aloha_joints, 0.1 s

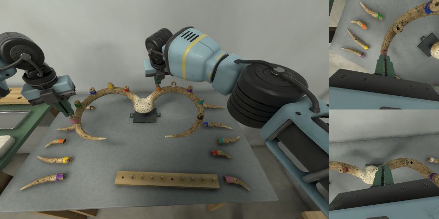R joints 120 -7 -91 37 -101 71 -145, 716 30 193, 40 8 -91, 20 -98 0, 4. L joints 116 57 -79 101 -89 99 -110, 513 331 203, 1 0 -100, 45 -89 0, 4. Torso joints 391. Base. Head 0 46. Camera 201 0 535, 70 0 -72, 0 -100 0
[2.026, 1.004, -1.379, 1.758, -1.561, 1.729, -1.924, 0.04, 2.103, -0.125, -1.583, 0.651, -1.768, 1.244, -2.530, 0.04, 0.391, 0.000, 0.000, 0.000, -0.002, 0.798]

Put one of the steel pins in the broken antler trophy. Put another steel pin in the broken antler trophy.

[2.015, 1.005, -1.382, 1.761, -1.569, 1.718, -1.925, 0.00, 2.094, -0.123, -1.587, 0.655, -1.772, 1.236, -2.526, 0.00, 0.391, 0.000, 0.000, 0.000, -0.002, 0.798]
